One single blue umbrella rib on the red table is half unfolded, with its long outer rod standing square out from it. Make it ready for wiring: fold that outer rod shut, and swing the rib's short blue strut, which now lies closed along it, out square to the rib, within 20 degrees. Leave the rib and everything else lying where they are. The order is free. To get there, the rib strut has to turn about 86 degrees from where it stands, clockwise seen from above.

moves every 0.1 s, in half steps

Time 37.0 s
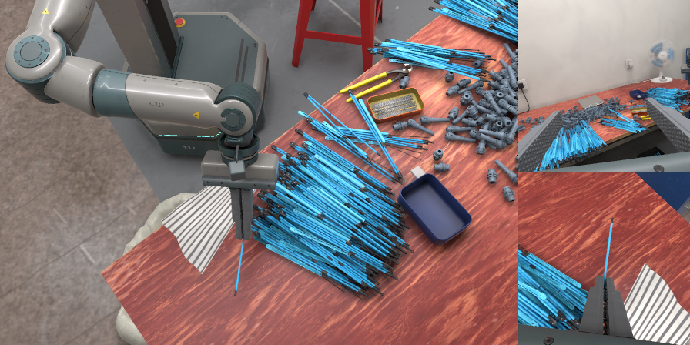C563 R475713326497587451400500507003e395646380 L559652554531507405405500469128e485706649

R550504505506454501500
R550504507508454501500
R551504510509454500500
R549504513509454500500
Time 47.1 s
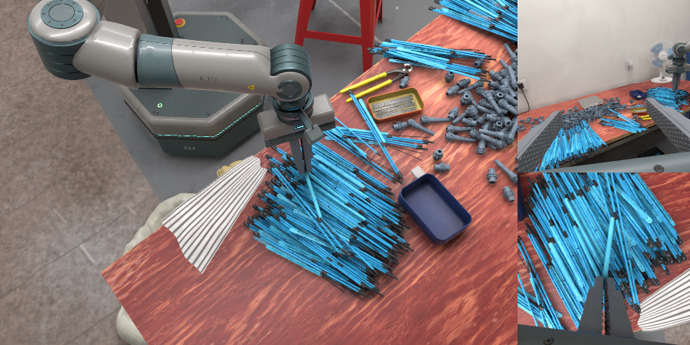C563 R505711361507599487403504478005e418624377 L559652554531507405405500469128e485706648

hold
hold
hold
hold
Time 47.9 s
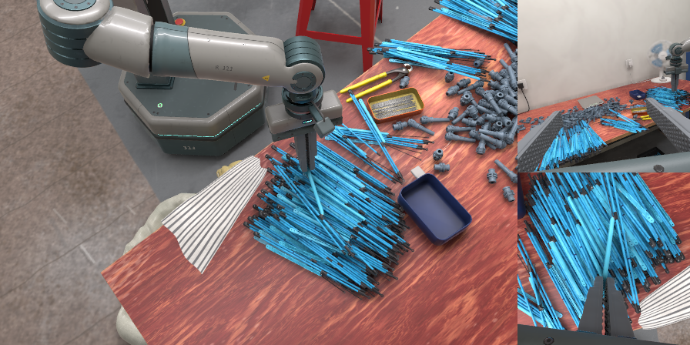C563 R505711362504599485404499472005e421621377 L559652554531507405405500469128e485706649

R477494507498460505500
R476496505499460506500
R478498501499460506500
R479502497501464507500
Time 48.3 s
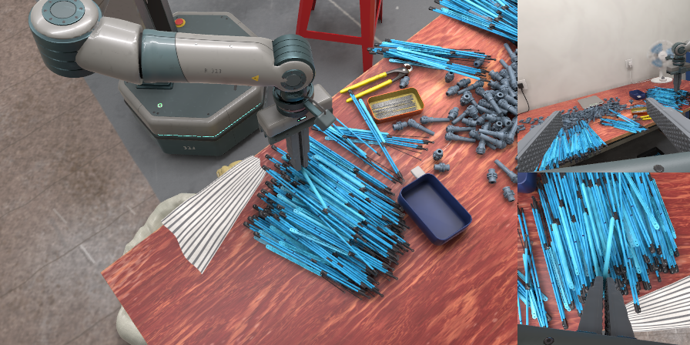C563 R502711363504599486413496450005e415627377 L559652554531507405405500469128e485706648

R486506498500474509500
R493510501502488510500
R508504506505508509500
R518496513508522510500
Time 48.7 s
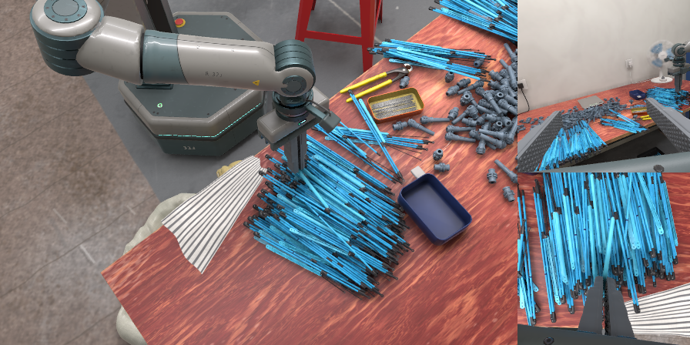C563 R500713362501599487420493441005e418624377 L559652554531507405405500469128e485706648

R526490516508532512500
R530488516508536512500
R531490514506538511500
R534490513506538511500
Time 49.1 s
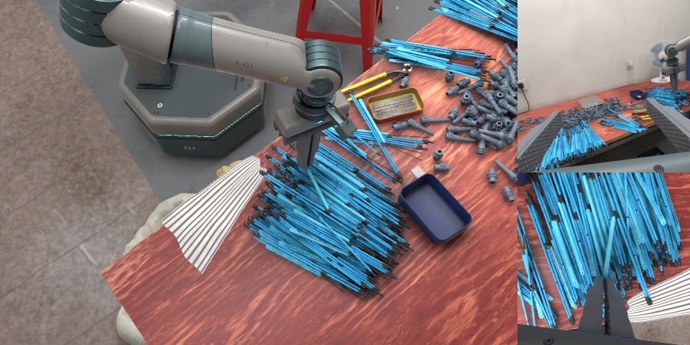C563 R505712365491599493410489459005e433612380 L559652554531507405405500469128e485706648

R532490512506538511500
R533490510506534511500
R523492508503524508500
hold
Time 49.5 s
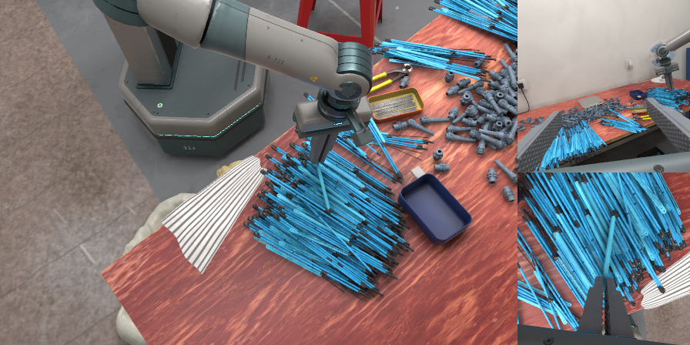C563 R511710366483599499404483477005e446608384 L559652554531507405405500469128e485706649

hold
hold
hold
hold
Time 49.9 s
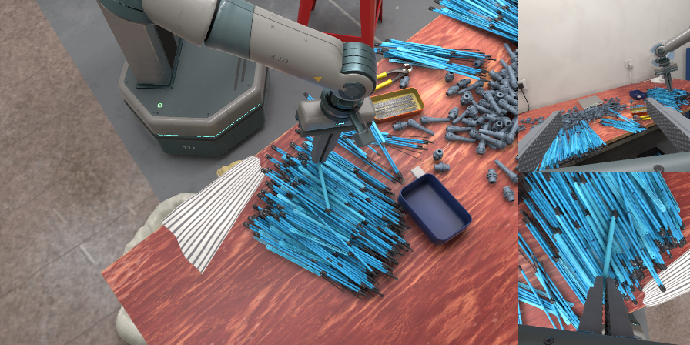C563 R511710366483598499404483479005e447608384 L559652554531507405405500469128e485706649

R511498500501514503500
R522498501504528506500
R532498501503540508500
R537500501500542504500
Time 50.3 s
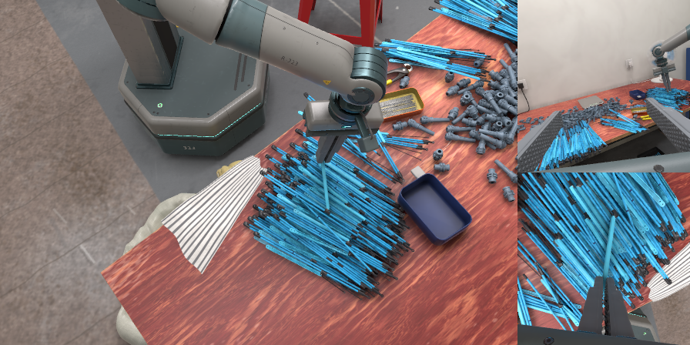C563 R514710366481598502403481488005e453609386 L559652554531507405405500469128e485706649

R536500498498542499500e557500524
R535500496497542497500
R534498493498542495500
R534498493498544495500
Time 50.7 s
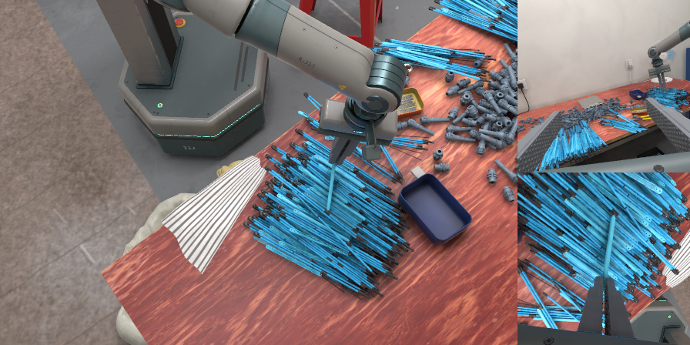C563 R521711365482598507403481516005e461609389 L559652554531507405405500469128e485706649

R531498490499544493500
R531498490499544493500e527508512
R530500487498542495500e533504519
R529502489495540496500e545494527
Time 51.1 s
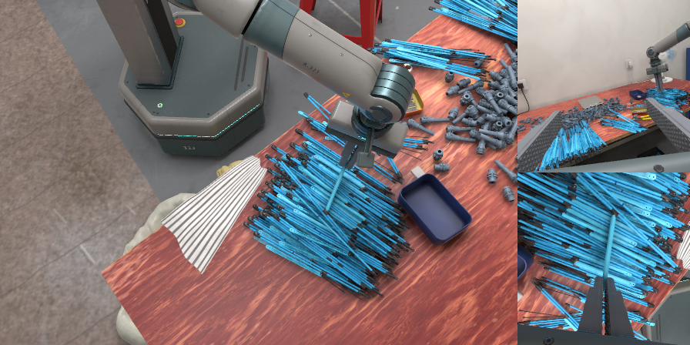C563 R526711363487599511410484541005e465610391 L559652554531507405405500469128e485706649

R521500492495528498500
R511498496496514498500
hold
hold
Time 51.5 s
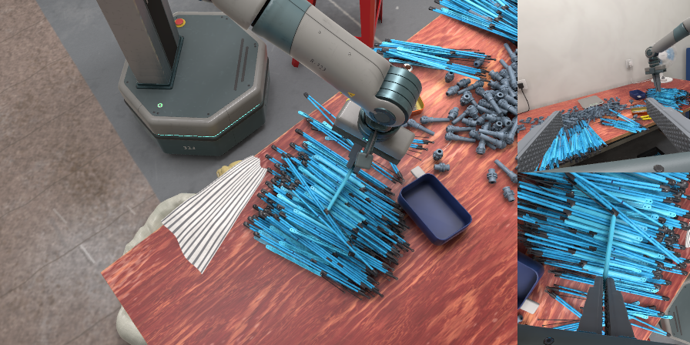C563 R529712362489599510416486552005e469609394 L560652554531507405405500469128e485706649

hold
hold
R497498501492504488500
R496498500485506476500
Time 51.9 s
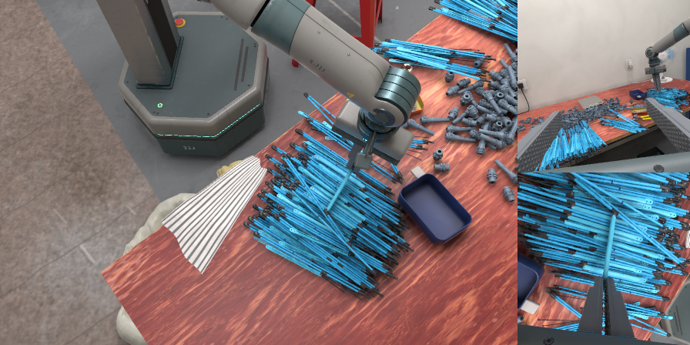C563 R529712362491599510416487552005e468608393 L560652554531507405405500469128e485706649

R496496500479508464500
R497496503478508462500
R498496504480510462500
R499496506482508468500
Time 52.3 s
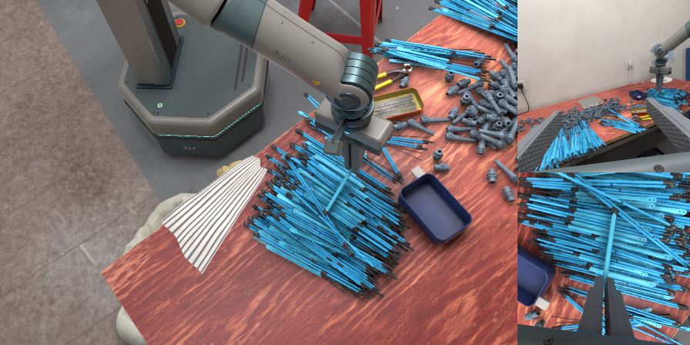C563 R529712361509600498418509556005e452600388 L559652554531507405405500469128e485706649

R494490508494498484500
R486484511505484502500
R479482513509472513500e494516493
R472484514509466513500e493514492
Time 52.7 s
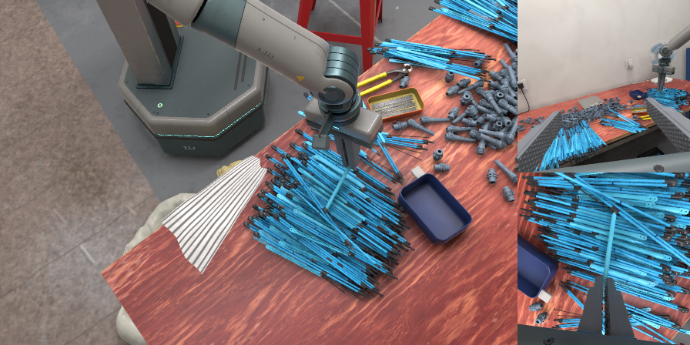C563 R527710363516599497416516552005e447599386 L559652554531507405405500469128e485706649

R467486514507464510500e483514490
R462488511506462505500e471514487
R460490511504460502500
R458492510502460501500
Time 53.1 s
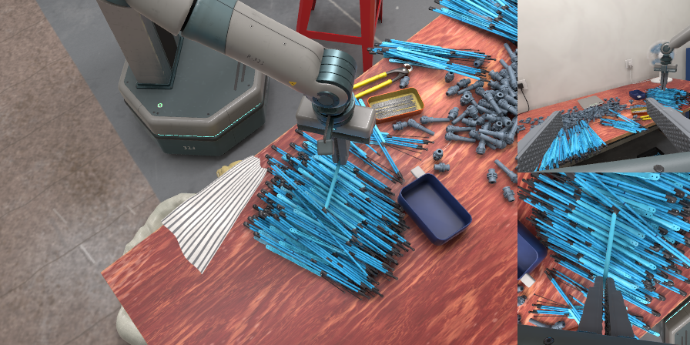C563 R522709364512599504406511532005e441601384 L559652554531507405405500469128e485706648

R459496508502460501500
R460498506501462503500
R472498505501474503500
hold
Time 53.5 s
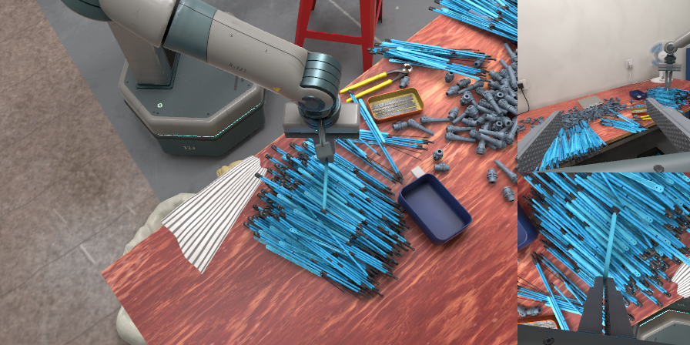C563 R516709365511599507401510512005e435604382 L559652554531507405405500469128e485706649

R494496504500496500500
hold
hold
R493498501507492508500
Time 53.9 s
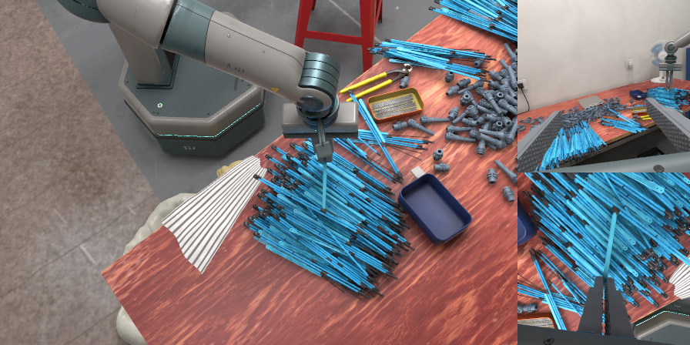C563 R515708366510599507401510509005e434604382 L559652554531507405405500469128e485706649

R488498501515486515500
R494500499519488515500
R503504499519498511500
R515502500514514508500
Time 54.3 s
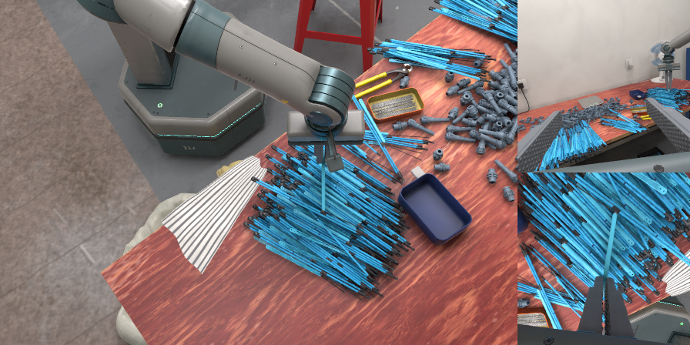C563 R514709365502599516400502504005e441606383 L559652554531507405405500469128e485706648

R523500497509528509500
R532498497504536511500
R533500495504538511500
R536502494501538512500
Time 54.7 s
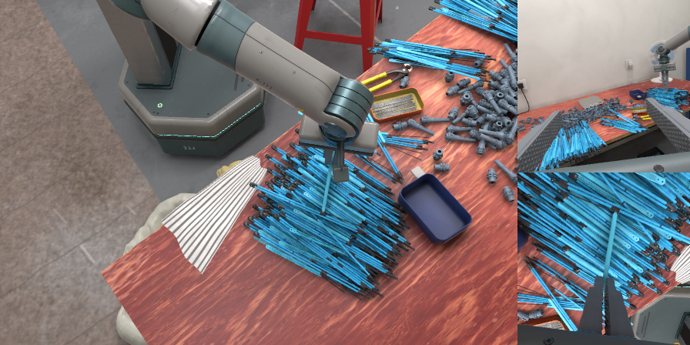C563 R519710364499598522403495522005e451607385 L559652554531507405405500469128e485706649

R533502491501538512500
R533502491501538512500
R531504490501536512500e572522530
R520502494501524507500e558512526
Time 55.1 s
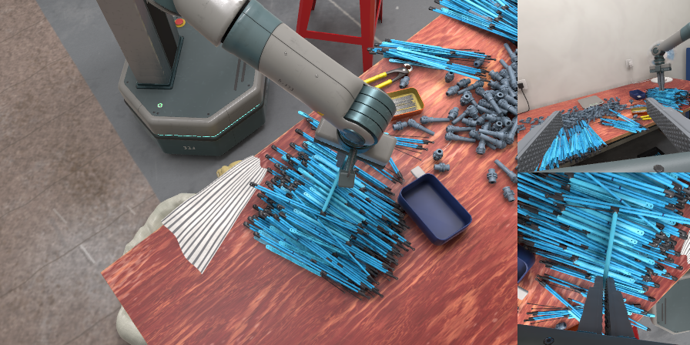C563 R525711362497597523411487543005e461610389 L559652554531507405405500469128e485706649

Re536506516
hold
hold
R497496501500500500500
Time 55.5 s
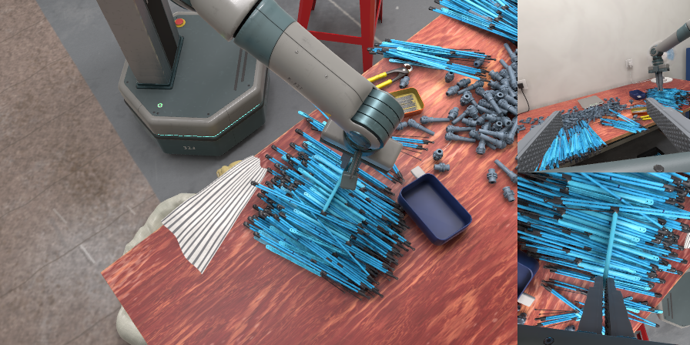C563 R526711362497597524413486547005e465610391 L559652554531507405405500469128e485706649

hold
hold
hold
R503506503490500502500
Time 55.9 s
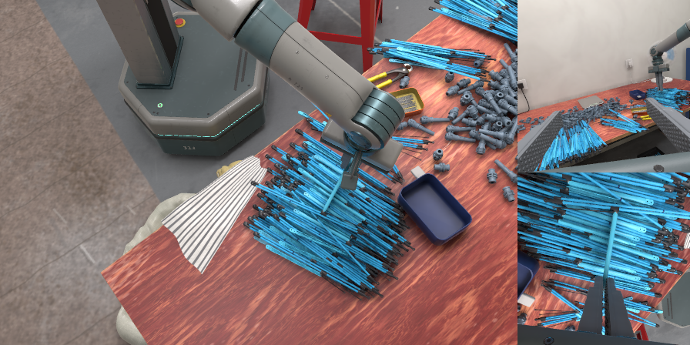C563 R527711362497597524413485547005e465611391 L559652554531507405405500469128e485706649

R507516503478502505500
R513524501469502510500
R513524499469502510510
R510516498479500508500
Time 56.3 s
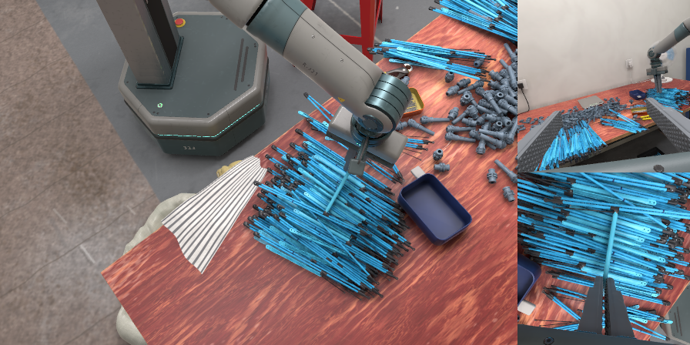C563 R529715362492599510414488550013e469607394 L559652554531507405405500469128e485706649

hold
hold
R497494501500500500505
R499480502
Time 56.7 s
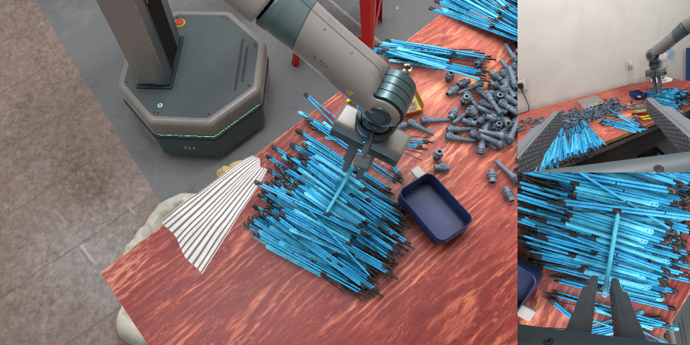C563 R529716361490599505414489550020e471607396 L559652554531507405405500469128e485706649

R501464498498498499500
R499456482492488499500
R496456465486474498500
R493464453481464498500
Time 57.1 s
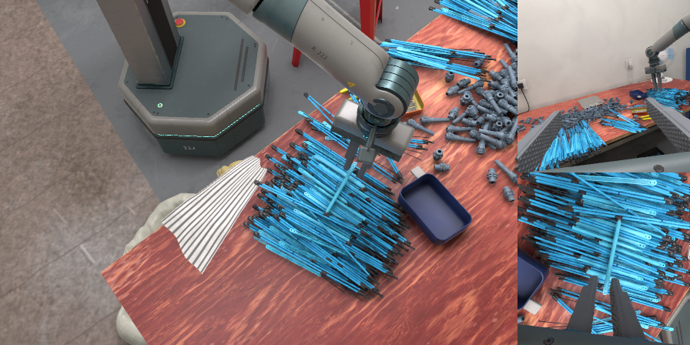C563 R529710359491600501411491546020e470603396 L559652554531507405405500469128e485706649

R493472451479464497500
R494484464486474498500
hold
hold
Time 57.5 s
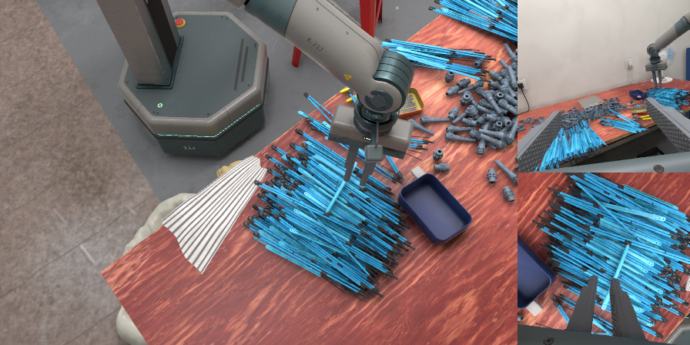C563 R529707352493599491405496530020e467600395 L559652554531507405405500469128e485706649

R499496502
hold
hold
hold
R495494482492486499500
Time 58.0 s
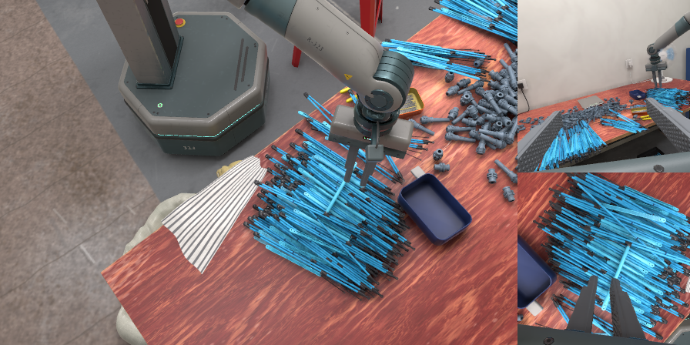C563 R529707352493599491405496530020e467600395 L559652554531507405405500469128e485706649

R495490463485472500500e498490504
R494488449479462497500
R496488446477460496500
R495488447477460496500
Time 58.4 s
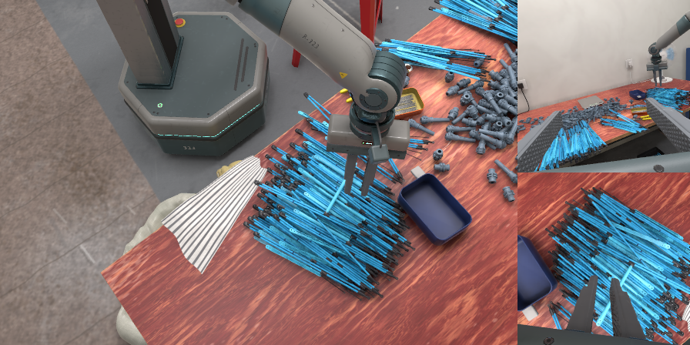C563 R528706344496598480401499512020e465598395 L559652554531507405405500469128e485706649

R496488446477460496500
R497492448479460497500
R497498448479460497500
R495504447477460496500
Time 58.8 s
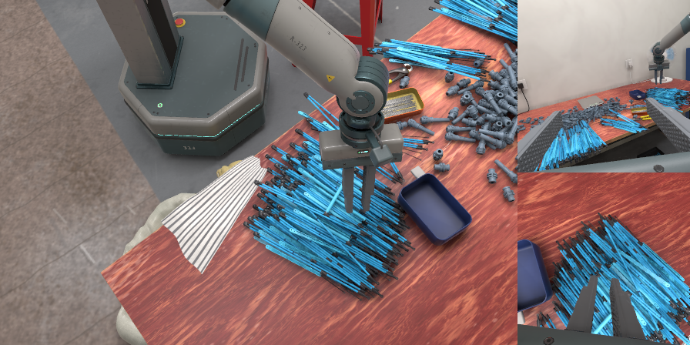C563 R528705335504595468401500488020e461597393 L559652554531507405405500469128e485706649

R495506447477460496500e484504491
R495506447477460496500
R494504449477462496500
R494504449477462496500
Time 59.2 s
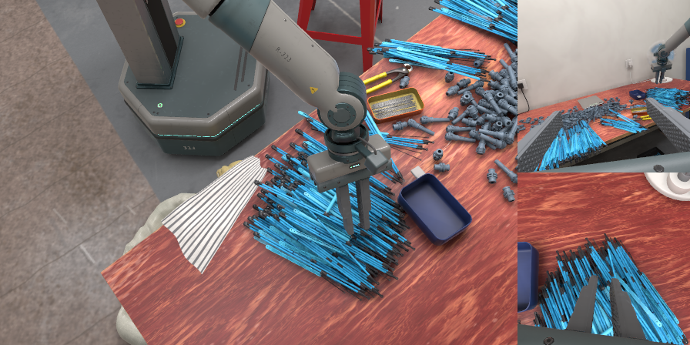C563 R527707325515590458406499465020e457598391 L559652554531507405405500469128e485706649

R496504450478460495500
R496504450479460497500
R497504453480462495500
R497500468486474498500
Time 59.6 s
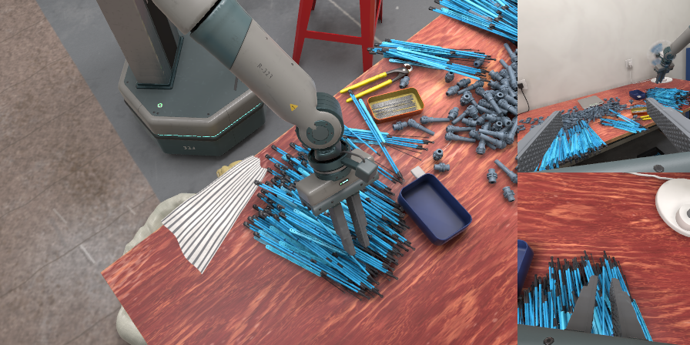C563 R527708317527584452417495445020e452600387 L559652554531507405405500469128e485706649

R496500485492486499500
hold
R499496502
hold
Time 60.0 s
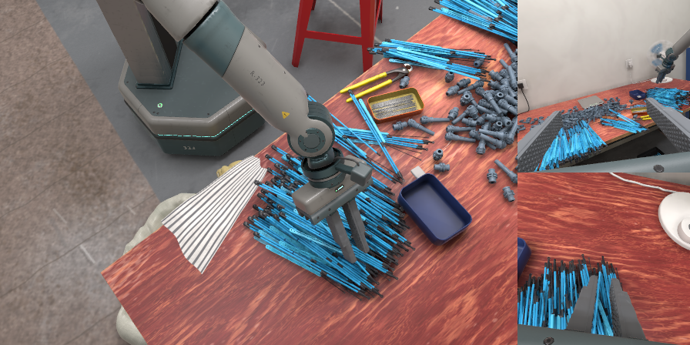C563 R527708314530582451420494440020e450601387 L559652554531507405405500469128e485706649

hold
R513516491505498494497
R527534479511496485500
R529550469515496481497
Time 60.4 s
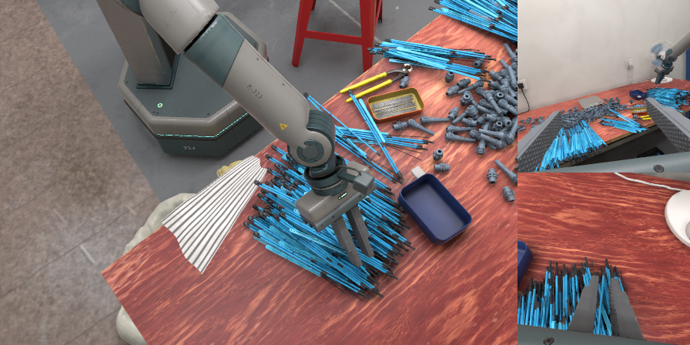C563 R530712312535582455421500439014e449607385 L559652554531507405405500469128e485706649

R522548470515496481500e497588483
R513540486512496488500e525548503
R509524495e551512518
R505510498500500496500e559492524
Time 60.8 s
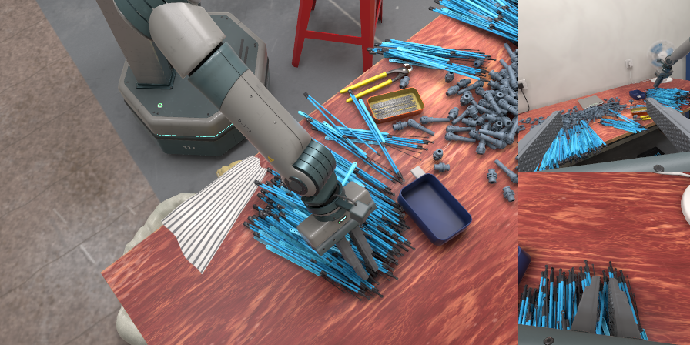C563 R532719309541583461423509437014e451617384 L559652554531507405405500469128e485706649

Re547488521
R496498498
R496498500498500499500
hold
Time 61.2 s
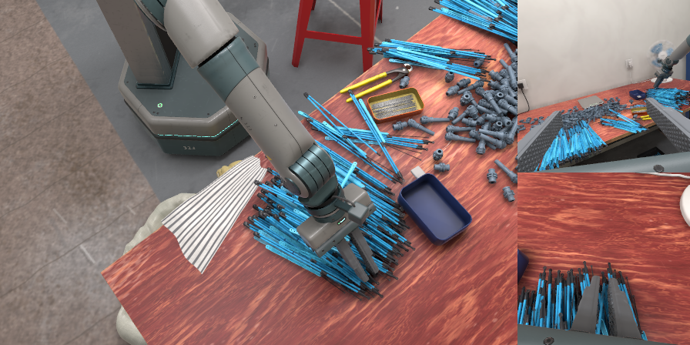C563 R532720309542582460422509438014e457615386 L559652554531507405405500469128e485706649

hold
R498496504500500500497
hold
R498496504500500500497
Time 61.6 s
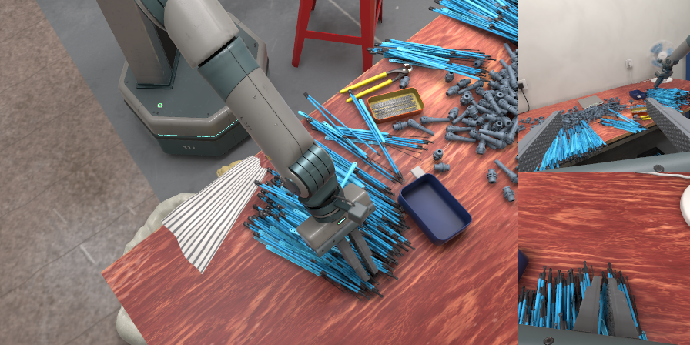C563 R532720309542582460422509438011e457615386 L559652554531507405405500469128e485706649

hold
R499496502500500500497
hold
hold
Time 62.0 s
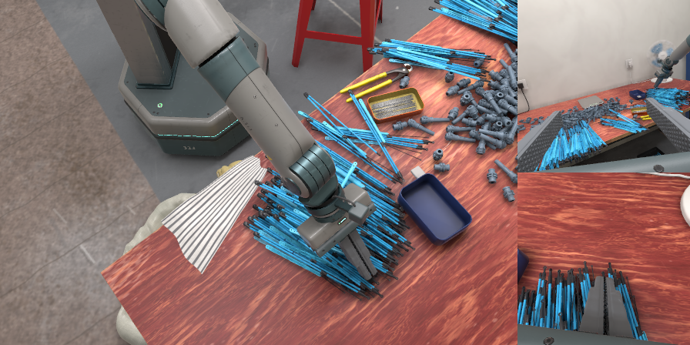C563 R533720309541582460422509438003e457615386 L559652554531507405405500469128e485706649

hold
hold
R497496503500500500507
R497496501497500501500
R497494501494500504500
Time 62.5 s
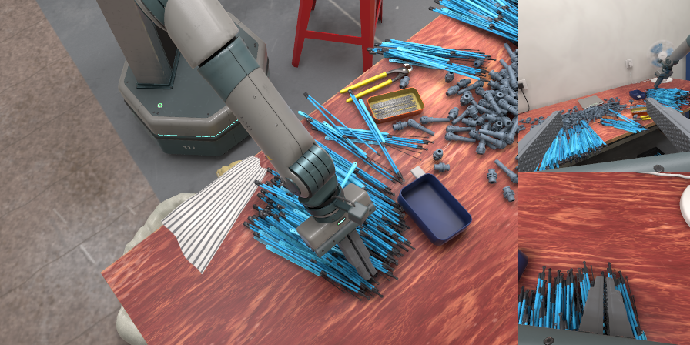C563 R532720309541582460422509438003e457615387 L559652554531507405405500469128e485706649

R505494504490496507500e520498509
R512494512490492508500
R519496517490488508500
R521496521488484508500e523496512
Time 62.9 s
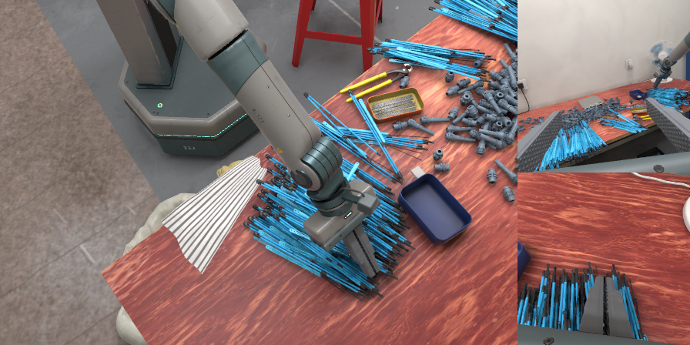C563 R535720310539581457425501434003e460613388 L559652554531507405405500469128e485706649

R520496520490486508500e519498511
hold
hold
hold
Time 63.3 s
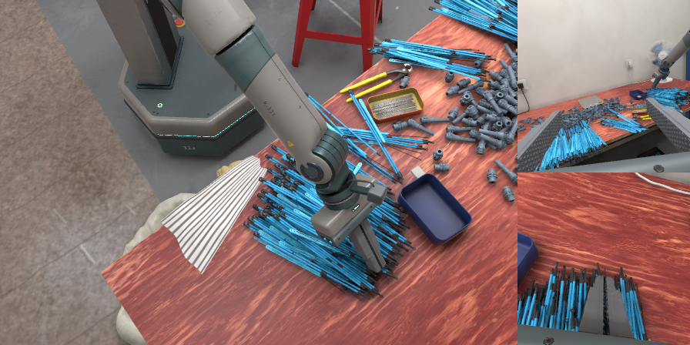C563 R537719312539581456429496430003e462612389 L559652554531507405405500469128e485706649

R498496504
hold
R503496508496496500500
R511494516493492501500
R516494523490488502500
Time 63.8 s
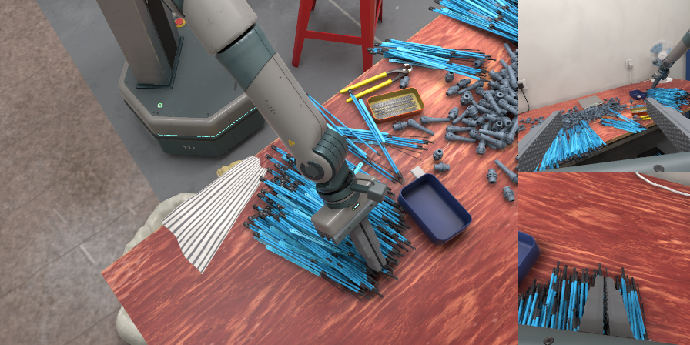C563 R537719313540580455430495429003e463612390 L559652554531507405405500469128e485706649

R515494524489486504500
R512494518492488503500
R506496511
hold
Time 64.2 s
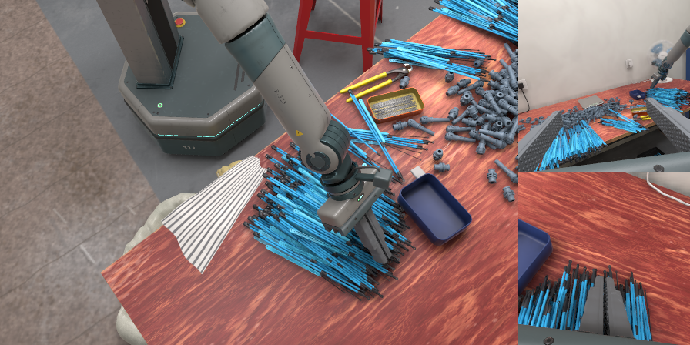C563 R540719316541579454435490425003e467609392 L559652554531507405405500469128e485706649

R498498504500500500500
hold
hold
hold
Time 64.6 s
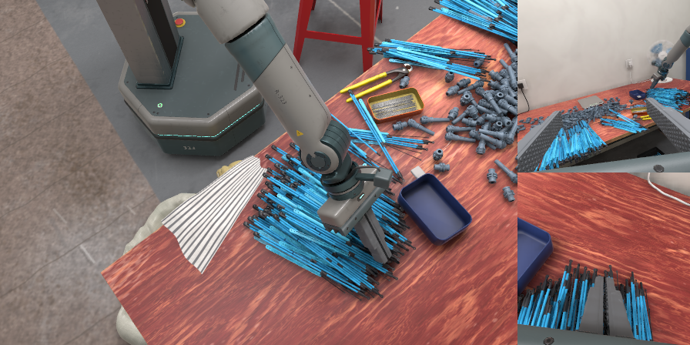C563 R540719316541579454435490424003e467609392 L559652554531507405405500469128e485706649

hold
R497496501500500500510
R497492501500500500511e494504495
R492476507e490484498
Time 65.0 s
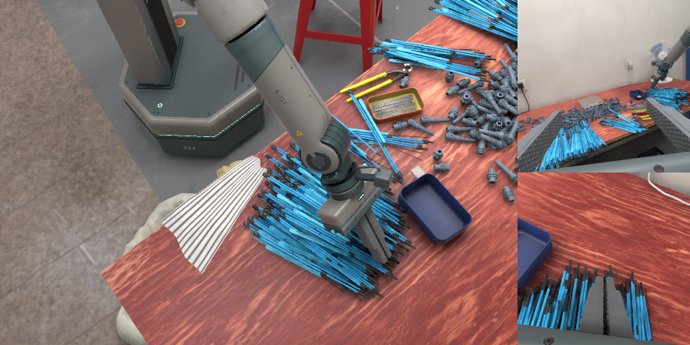C563 R540719316541579455435490424003e467609392 L559652554531507405405500469128e485706649

R485454515500500500540e488456503
R468426523500500500540e484422512
R455404528500500500540e478396521
R440394537500500500540e476380533
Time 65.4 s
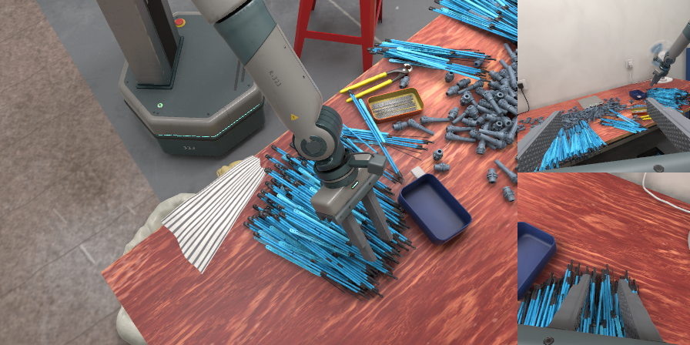C563 R536709319541579455436490424045e464598394 L559652554531507405405500469128e485706649

R429396545500500500540
R423410549500500500540
R426426548499500502540e492402551
R448454534499502502514e502438540
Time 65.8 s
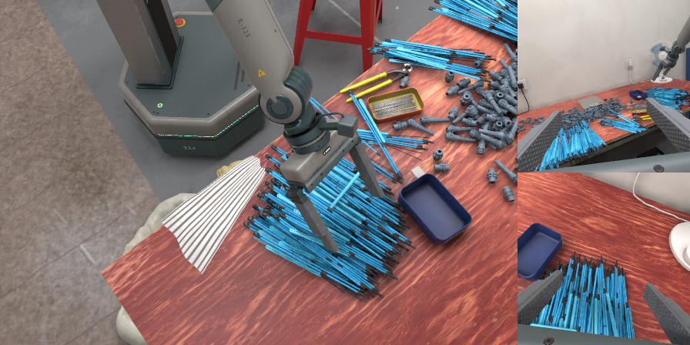C563 R524694326542579455436490424125e460577402 L559652554531507405405500469128e485706649

R471476520e507470523
Re502494505
hold
hold
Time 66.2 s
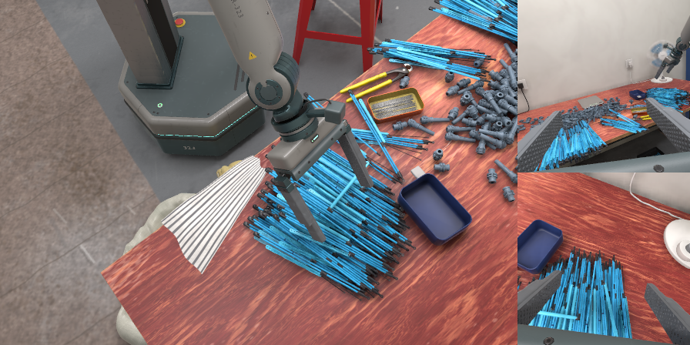C563 R521691328541579454435490425128e460573405 L559652554531507405405500469128e485706648

hold
R499496502
hold
hold
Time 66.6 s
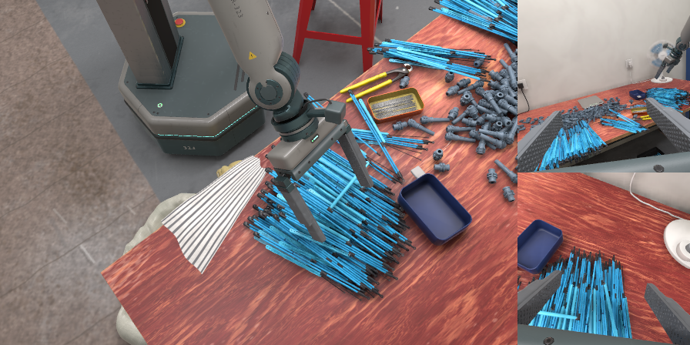C563 R521691328541579454435490425128e460573404 L559652554531507405405500469128e485706649

hold
hold
hold
hold
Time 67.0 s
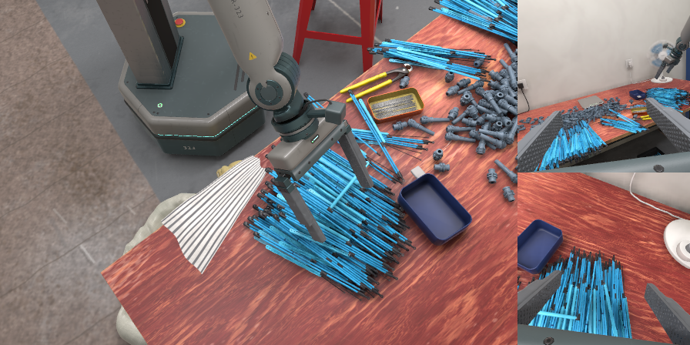C563 R521691328541579454435490425128e460573404 L559652554531507405405500469128e485706649

done
